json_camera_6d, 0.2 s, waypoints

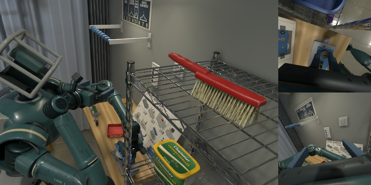R -160 -23 769, 47 -33 82, 88 26 -40, 110. L -45 350 986, -6 88 47, -86 19 -47, 24. Base. Camera 850, 5 -88 -47
{"right": {"position": [-0.160, -0.023, 0.769], "rotation": [0.086, -0.906, -0.414, 0.879, 0.264, -0.396], "gripper": 0.110}, "left": {"position": [-0.045, 0.350, 0.986], "rotation": [0.509, 0.433, -0.744, -0.859, 0.193, -0.474], "gripper": 0.024}, "base": [0.000, 0.000, 0.000]}

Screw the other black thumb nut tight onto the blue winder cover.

{"right": {"position": [-0.159, -0.022, 0.769], "rotation": [0.086, -0.906, -0.414, 0.879, 0.265, -0.396], "gripper": 0.110}, "left": {"position": [-0.042, 0.350, 0.985], "rotation": [0.046, 0.466, -0.884, -0.997, -0.031, -0.068], "gripper": 0.000}, "base": [0.000, 0.000, 0.000]}
